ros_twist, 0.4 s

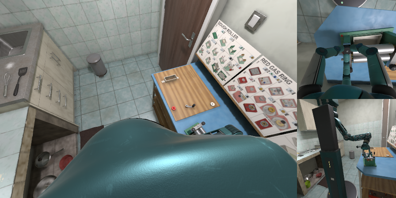R -12 -408 117, 0 0 -100, 89 -45 0, 17, tips 0 -16 151, 16 10 151, -14 8 151. Base. Camera 90 -23 892, 45 -16 -88, -34 -94 0

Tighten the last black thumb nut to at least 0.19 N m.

twist: {linear: {x: 0.000, y: 0.000, z: 0.000}, angular: {x: 0.00, y: 0.00, z: 0.00}}
gripper: {position: 0.023}
thumb: {thumb_x: 0.000, thumb_y: -0.037, thumb_z: 0.012}
index: {index_x: 0.039, index_y: 0.026, index_z: 0.017}
middle: {middle_x: -0.040, middle_y: 0.025, middle_z: 0.018}
cmd_vel: {linear: {x: 0.000, y: 0.000}, angular: {z: 0.000}}
